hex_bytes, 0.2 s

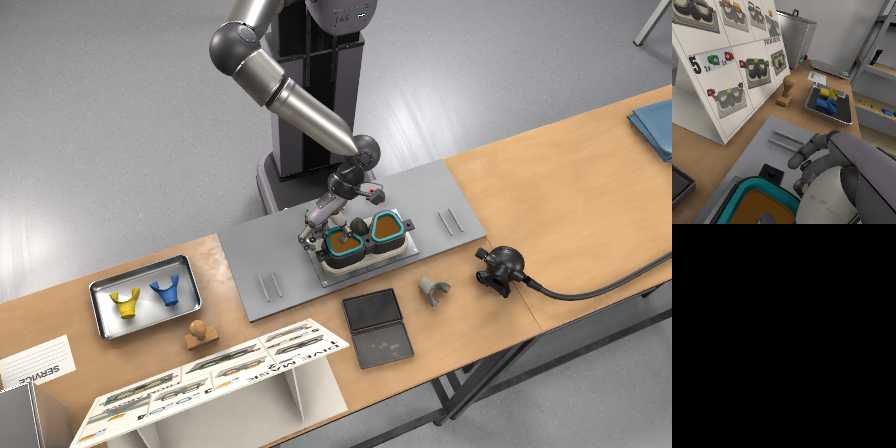R 41 1085 559, 18 85 -49, -96 4 -29, 31, tips 12 9 91, 13 70 91, 6 36 61, -8 34 54. Base. Camera 1163, 5 87 49, 100 -5 0

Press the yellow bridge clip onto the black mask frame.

8058017FB8008008009BE8008008008008008007F37FF8058007FE811800800800
